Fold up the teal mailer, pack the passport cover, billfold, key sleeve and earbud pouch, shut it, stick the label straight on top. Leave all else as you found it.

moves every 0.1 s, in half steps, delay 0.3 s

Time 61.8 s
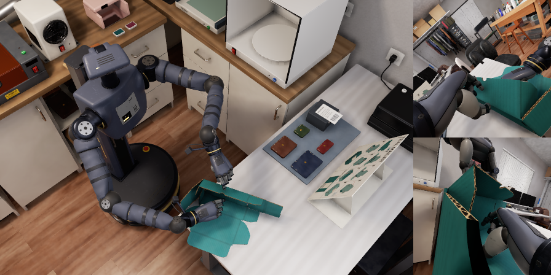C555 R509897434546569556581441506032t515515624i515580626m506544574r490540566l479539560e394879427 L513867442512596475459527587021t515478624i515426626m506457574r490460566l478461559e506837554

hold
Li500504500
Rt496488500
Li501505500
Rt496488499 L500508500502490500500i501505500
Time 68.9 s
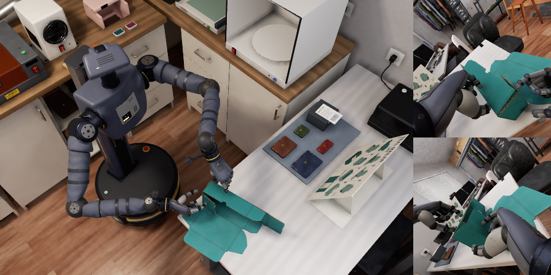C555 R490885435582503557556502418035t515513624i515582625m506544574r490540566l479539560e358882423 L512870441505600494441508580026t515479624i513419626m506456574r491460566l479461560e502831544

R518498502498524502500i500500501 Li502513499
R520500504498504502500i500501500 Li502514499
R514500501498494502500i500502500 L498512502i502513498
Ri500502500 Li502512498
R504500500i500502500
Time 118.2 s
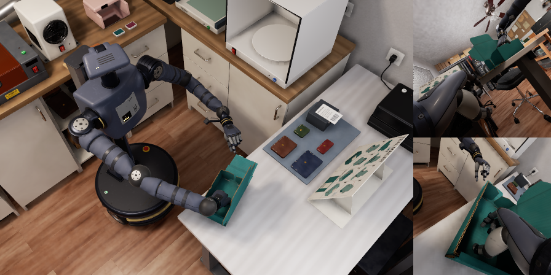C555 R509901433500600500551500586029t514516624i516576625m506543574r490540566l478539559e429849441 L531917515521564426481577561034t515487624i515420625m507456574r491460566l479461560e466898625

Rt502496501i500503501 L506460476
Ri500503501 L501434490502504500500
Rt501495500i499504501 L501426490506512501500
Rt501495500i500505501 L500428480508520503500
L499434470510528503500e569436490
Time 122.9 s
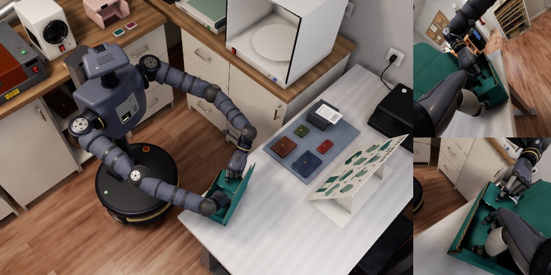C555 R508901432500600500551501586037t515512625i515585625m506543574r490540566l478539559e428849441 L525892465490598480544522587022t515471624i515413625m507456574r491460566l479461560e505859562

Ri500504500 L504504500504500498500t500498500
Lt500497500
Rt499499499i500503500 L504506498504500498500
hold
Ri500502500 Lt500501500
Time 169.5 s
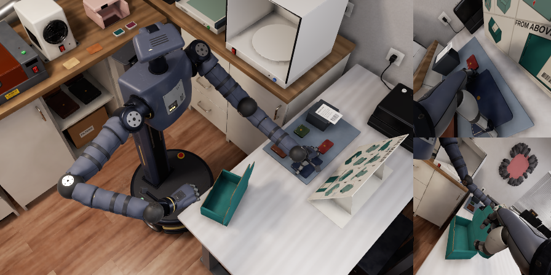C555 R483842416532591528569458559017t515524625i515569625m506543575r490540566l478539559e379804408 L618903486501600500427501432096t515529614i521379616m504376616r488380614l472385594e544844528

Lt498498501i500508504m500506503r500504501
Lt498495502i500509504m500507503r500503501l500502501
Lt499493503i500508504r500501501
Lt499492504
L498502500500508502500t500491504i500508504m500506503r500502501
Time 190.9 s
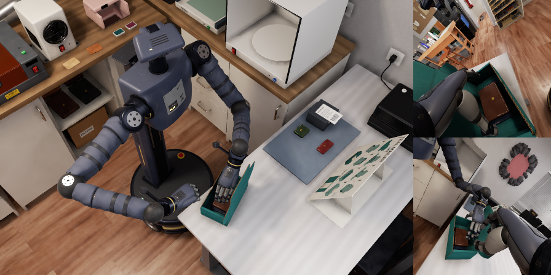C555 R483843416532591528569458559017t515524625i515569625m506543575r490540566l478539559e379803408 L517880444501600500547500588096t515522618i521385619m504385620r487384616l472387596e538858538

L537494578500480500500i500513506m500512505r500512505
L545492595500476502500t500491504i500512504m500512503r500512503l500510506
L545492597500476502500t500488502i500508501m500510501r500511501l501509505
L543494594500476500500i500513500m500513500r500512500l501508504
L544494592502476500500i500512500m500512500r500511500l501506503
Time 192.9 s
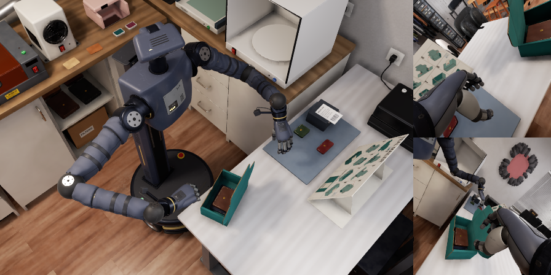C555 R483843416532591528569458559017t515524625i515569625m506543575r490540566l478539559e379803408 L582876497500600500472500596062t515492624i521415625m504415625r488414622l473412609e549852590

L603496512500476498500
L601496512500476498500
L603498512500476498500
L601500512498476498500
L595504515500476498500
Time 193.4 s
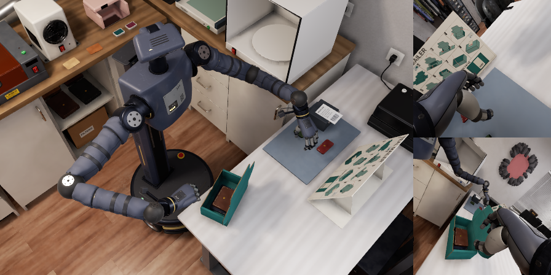C555 R483843416532591528569458559017t515524625i515569625m506543575r490540566l478539559e379803408 L611875500499600500451499587062t515492624i521415625m504415625r488414622l473412609e555848582

L579518519500482498500
L560536524500488498500
L541556530
L525564530
L510544519
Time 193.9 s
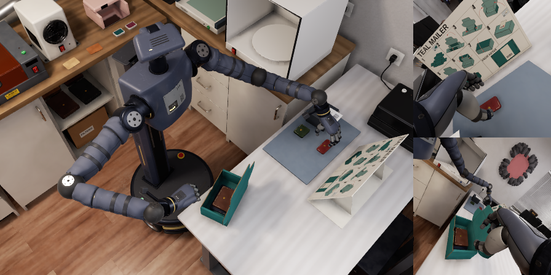C555 R483843416532591528569458559017t515524625i515569625m506543575r490540566l478539559e379803408 L637876505499600500434499575062t515492624i521415625m504415625r488414622l473412609e560840571

L501516506
hold
hold
L500518502500496500500
L500538502500494500500
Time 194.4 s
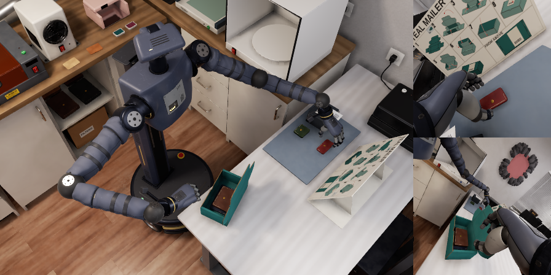C555 R483843416531591528569458559017t515524625i515569625m506543575r490540566l478539559e379803408 L644888511499600500432500573062t515492624i521415625m504415625r488414622l473412609e560841569

L498544502
L498538502
L500534500
L500528500
L500516500
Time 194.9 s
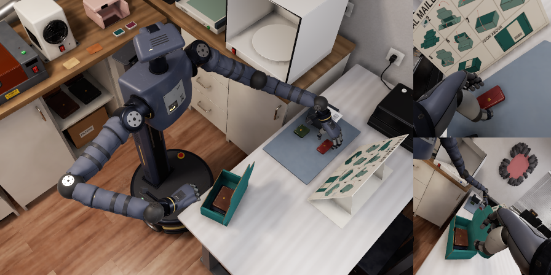C555 R483843416531591528569458559017t515524625i515569625m506543575r490540566l478539559e379803408 L643894511500600500430500571062t515492624i521415625m504415625r488414622l473412609e559842568

hold
hold
Lt500496500i500505500m500504500r500504500l500506500
L500502500t500488500i500512500m500512500r500512500l500513500
Li500512500r500512500l500513500
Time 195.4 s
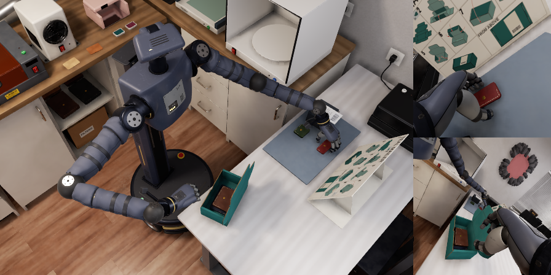C555 R483843416532591528569458559017t515524625i515569625m506543575r490540566l478539559e379803408 L643900511500600500430500571062t515492624i521415625m504415625r488414622l473412609e558843566

Lt500489500i500512500m500512500r500512500l500506500
Lt500491500i500505500m500505500r500505500l500505500
Lt500495499i500502500m500501500r500504500
Lt501480496i500508498m500503499r500503499
Lt503467490i500516496m500507497r500505499
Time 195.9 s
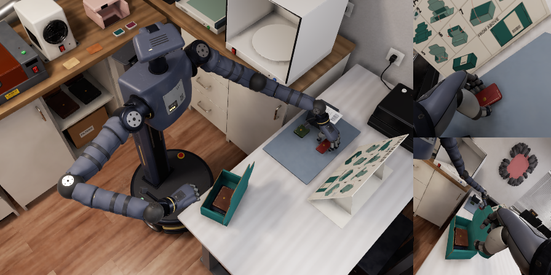C555 R483843416532591528569458559017t515524625i515569625m506543575r490540566l478539559e379803408 L643900511500600500430500571042t515484625i521427626m504427625r488427622l472425609e558843566

Lt503464488i499518495m500509497
Lt502463487i499522494m501512496l500502500
Lt501464488m501512497r501505499l500503500
hold
hold
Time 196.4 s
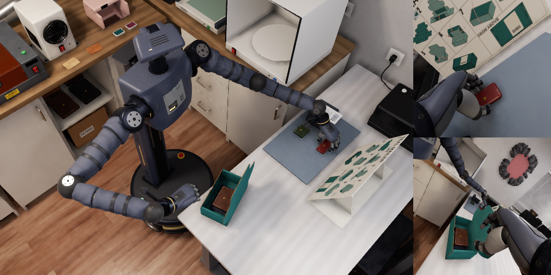C555 R483843416532591528569458559017t515524625i515569625m506543575r490540566l478539559e379803408 L643900511500600500430500571039t517481624i521427625m504427625r487428622l472428609e558844566

hold
L500498500500502500500
L500480500500512500500t500466489i500521495m500511497
L498454498500524500500
L493428489500530500500
L484414480500532500500t501468490i499520495
L466422479500530500500t501469491r500502500
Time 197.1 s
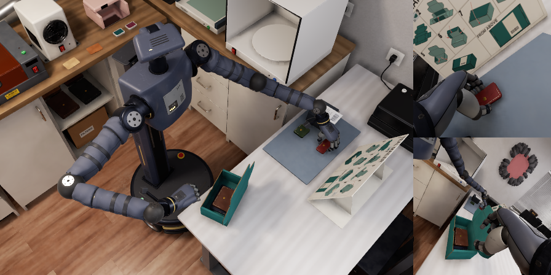C555 R483843416531591528569458559017t515524625i515569625m506543575r490540566l478539559e379803408 L643899511500600500433500574039t516481624i521427625m504427626r488429621l472431609e559843566

L445442483500530500500t501470491i500519495
L419468488500530502500i500519495
L400488491500530502500t501471491
L392498492500530502500t501471492
L390500492500532502500i499518495m501511496
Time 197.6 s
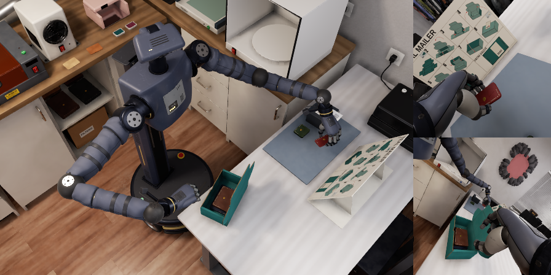C555 R483843416531591528569458559017t515524625i515569625m506543575r490540566l478539559e379803408 L636879506501600500457500590039t515481624i521427626m504426626r488430621l472431609e561840570

L390502492500532502500
L390502492500530502500
L390502492500530502500e481514536
L390502492502530502500t501468490i500519495r500502500
L390502492502530502500
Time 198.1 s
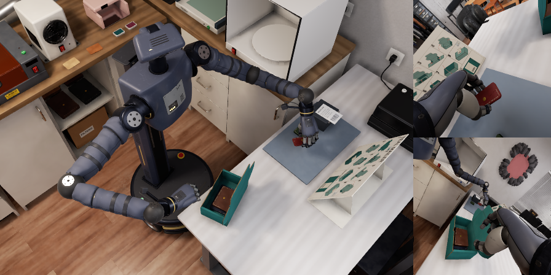C555 R483843416531591528569458559017t515524625i515569625m506543575r490540566l478539559e379803408 L607878504501600500485500599039t515481624i521427625m504427626r488431621l472431609e554849584

L388502492500530502500
L388500492500530502500t502467490m500512496r500503499
L390500492500530502500
L392500490500532502500
L395500486500530502500
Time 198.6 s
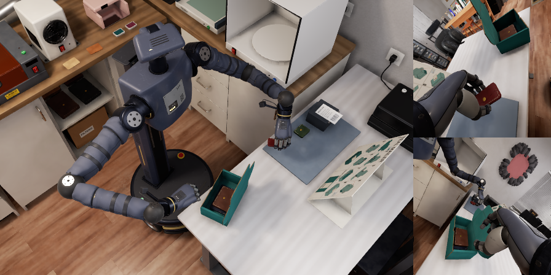C555 R483843416531591528569458559017t515524625i515569625m506543575r490540566l478539559e379803408 L577878501501600500514500599039t515481624i521427625m504427626r488430622l472431609e548853592

L404502475500528502500
L415504460500524502500
L429504439500514502500
L439504424
L448506411t502468490r500502500
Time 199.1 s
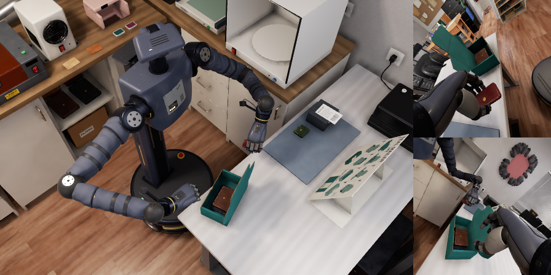C555 R483843416531591528569458559017t515524625i515569625m506543575r490540566l478539559e379803408 L548878497501600500541500591039t515481624i521427625m504427625r488430621l472431609e545856590

L455506403
L457506402e483514400
L457506402e477508401
L457506402
L459506400
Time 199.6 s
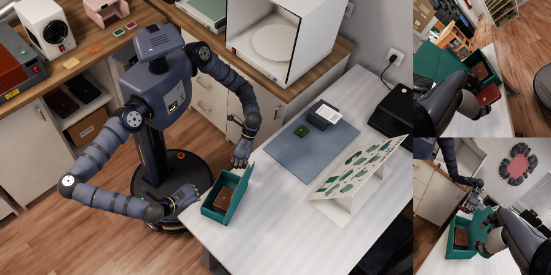C555 R483843416531591528569458559017t515524625i515569625m506543575r490540566l478539559e379803408 L532879476500600500547500588039t515481624i521427625m504427626r488430622l472431609e544862568

L459508400
L460506408
L475504443
hold
hold
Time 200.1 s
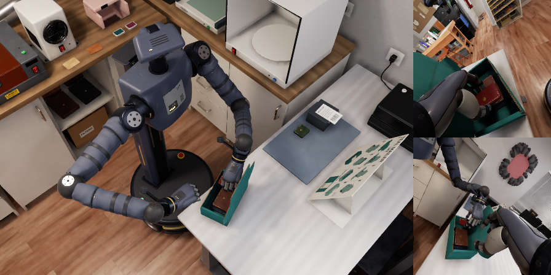C555 R483843416531591528569458559017t515524625i515569625m506543575r490540566l478539559e379804408 L520881448500600501547500588039t515481624i521427625m504427626r488430622l472431609e537861541

hold
hold
hold
L502524498
L506546497
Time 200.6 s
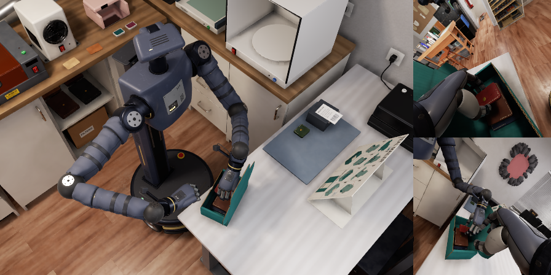C555 R483842417531591528569458559017t515524625i515569625m506543575r490540566l478539559e379804408 L517882441500600500547500588039t515481624i521427625m504427626r488430622l472431609e535860535

L506554499
L502550500t503468491r499502500
L500540500
L500526500
L500512500
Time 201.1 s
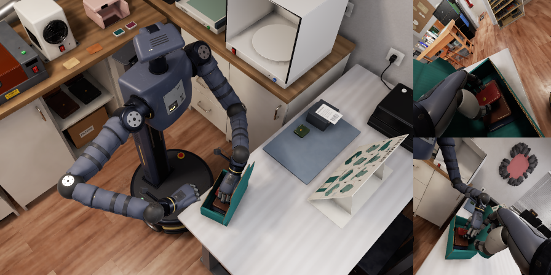C555 R483843416531591528569458559017t515524625i515569625m506543575r490540566l478539559e379804408 L518890440500600500547500588039t515481624i521427625m504427626r488430622l472431609e533862537

hold
Lt501469491m501511496
L502506502
Lt500476494i500514497m501508497
Lt500492499i500505499m500503499r500500501
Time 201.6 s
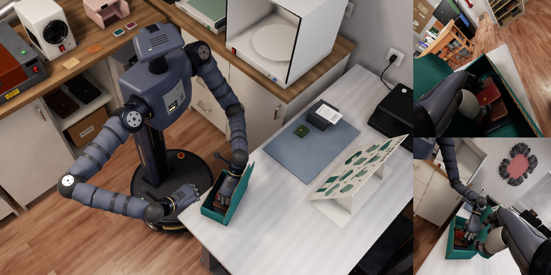C555 R483842416532591528569458559017t515524625i515569625m506543575r490540566l478539559e379803408 L518895440500600499547501588039t516481624i521427625m504427625r487431621l472431609e532863538

Lt500501500i500499500m499499500r500499500l500499500
Lt500502500i500498500m499498500r500498500l500497500
Lt500503500i500496500m500496500r500496500l500496500
Lt500503500i500496500m500496500r500494500l500495500
Lt500508500i500491500m500491500r500490501l501488500
Lt499505500i500494500m500493500r500487501
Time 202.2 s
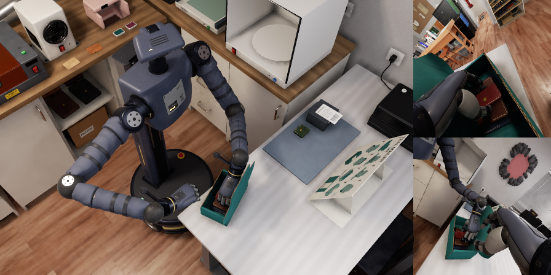C555 R483843416532591528569458559017t515524625i515569625m506543575r490540566l478539559e379804408 L518895440500600499547501588043t516484625i521426626m504426625r487431621l472430609e532863538

L500502502502500500500t499505500i500494500
Lr500495500l500496500
Lt499501500
Lt499499500i500498500
Lm501501500
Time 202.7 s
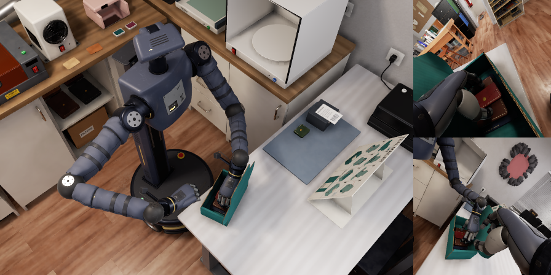C555 R483843416532591528569458559017t515524625i515569625m506543575r490540566l478539559e379804408 L518896440500600500547500588057t516490625i521418626m504417625r487417622l473417609e532863538

hold
L500496500t500499500
L500474500
L500448502i499500500
L497430514i500501500
L494430524
L494456518
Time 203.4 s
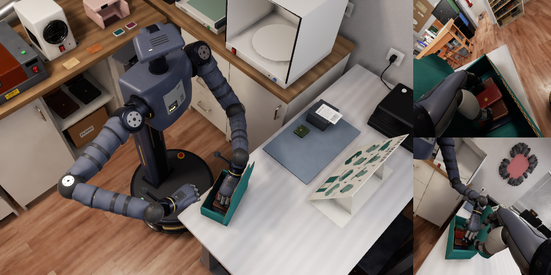C555 R483843416531591528569458559017t515524625i515569625m506543575r490540566l478539559e379804408 L518892440500600500547500588058t515490625i521416626m505418625r487417621l473415609e532863537

L497486506i500501500
L500498500
hold
L503500506500498500500t500504500i500496500m499495500r500495500l500495500
L520498542500488500500t500508500i500491500m499491500r500491500l500493499
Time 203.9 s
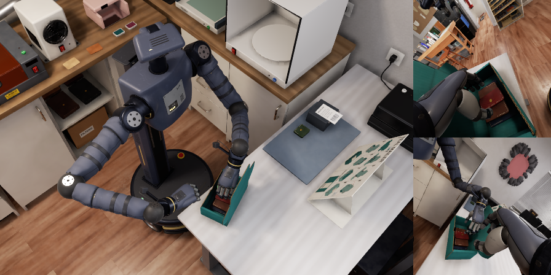C555 R483843416532591528569458559017t515524625i515569625m506543575r490540566l478539559e379804408 L517881444500600500547500588057t515490625i521417626m505418625r487417621l473415609e535860537

L539494582500476500500t500508500l500495499
L545492599500472500500m500495500l500496499e527514599
L547492599500472500500
L545492597500472500500
L545492597502472500500
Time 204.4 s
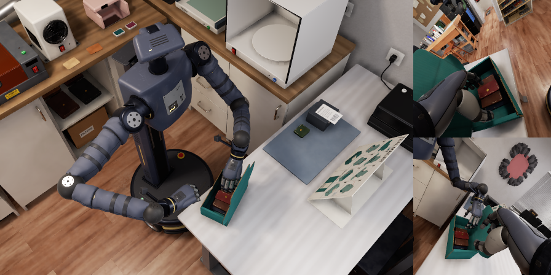C555 R483843416532591528569458559017t515524625i515569625m506543575r490540566l478539559e379804408 L522880455500600500536500593072t515497625i521409626m504409625r487408621l473410609e538863547

L547494595502472500500
L554494591500472500500
L563494582500472500500
L572494571502474500500
L581496560502474500500
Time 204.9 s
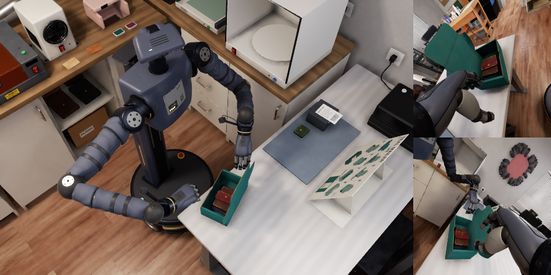C555 R483843416532591528569458559017t515524625i515569625m506543575r490540566l478539559e379804408 L535877482500600500509500600075t515498625i521408626m504409625r487408621l472406607e541863575

L589498553502472500500e501480552
L594498549500472500500e500482542
L596496547500472500500
L598496547500472500500
L598496547500472500500
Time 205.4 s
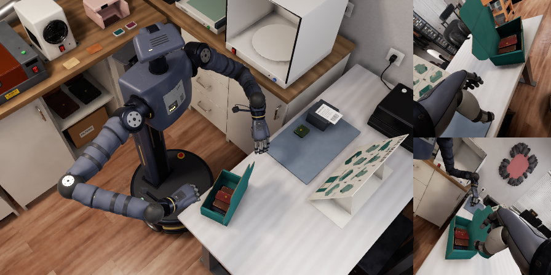C555 R483843416532591528569458559017t515524625i515569625m506543575r490540566l478539559e379804408 L557876500500600500483500599075t515498625i521408626m504409625r487408621l472406607e542858596

L596496545500472500500
L596498545502472500500
L598498547502472498500
L598496547500472498500
L596498547500472498500
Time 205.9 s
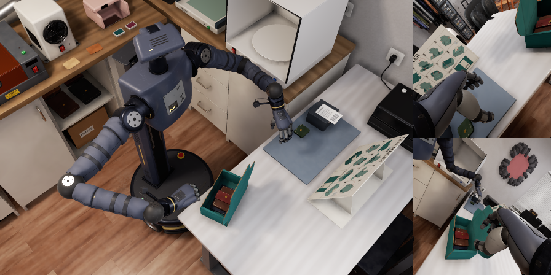C555 R483843416532591528569458559017t515524625i515569625m506543575r490540566l478539559e379804408 L584875513499600500457500590075t515498625i521408626m504409625r487408621l472406607e543852604

L592502547500472498500
L576516543500478498500
L558536542500486500500
L540556540500492500500
L525566534
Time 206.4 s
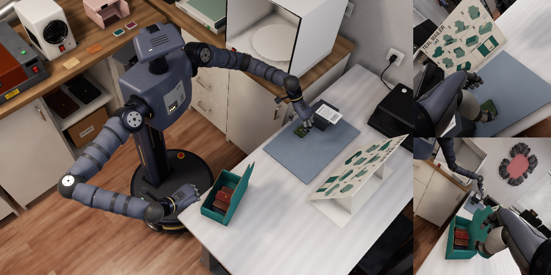C555 R483843416532591528569458559017t515524625i515569625m506543575r490540566l478539559e379804408 L610875526500600500435500576075t515498625i521408626m504409625r487408621l472406607e546848604

L510544521
L503514508
hold
hold
L498520502
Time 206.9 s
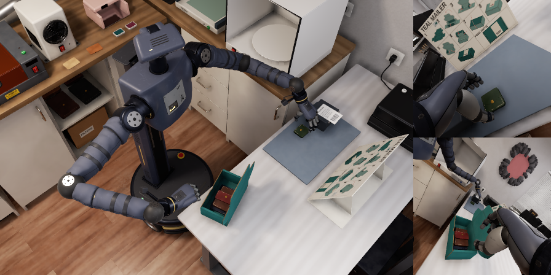C555 R483843416531591528569458559017t515524625i515569625m506543575r490540566l478539559e379804408 L618888535499600500432500573075t515498625i521408626m504409625r487408621l472406607e544850605

L498540504
L498544502
L500538500
L500534500
L500528500
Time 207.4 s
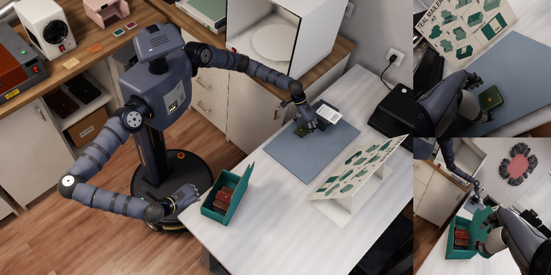C555 R483843416531591528569458559017t515524625i515569625m506543575r490540566l478539559e379804408 L618893535500600500431500573075t515498625i521408626m504409625r487408621l472406607e543851606

L500516502
hold
L498502500m500499500
hold
L500502500t500497500i500504500m500504500r500505500l500508502
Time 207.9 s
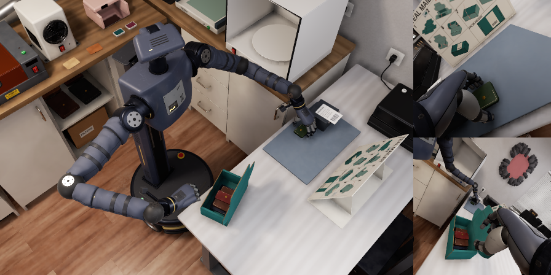C555 R483843416532591528569458559017t515524625i515569625m506543575r490540566l478539559e379804408 L618900535500600500432500573075t515498625i521408626m504409625r487408621l472406607e541853604

Lt500489500i500511500m500512500r500513500l500516502
Li500511500
Lt500490500i500511500m500512500r500511500l500504500
Lt500492500i500505500m500505500l500502500
Lt500502500i500499500m500501501r500499500
Lt501487499i500506499m500502500r501501500
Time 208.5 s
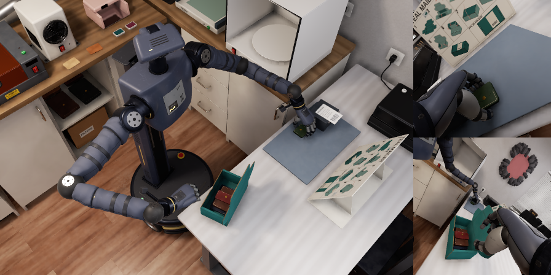C555 R483843416532591528569458559017t515524625i515569625m506543575r490540566l478539559e379804408 L618900535500600500431500573058t515490625i521417626m504417625r487418621l472420610e541853604

Lt502473495i500513498m500506499r501503500
Lt503462491i499520497m500509498r501505499
Li499519497r500505499
Lt502462490i499523496m501513498r500506499l500504500
Lm501513497
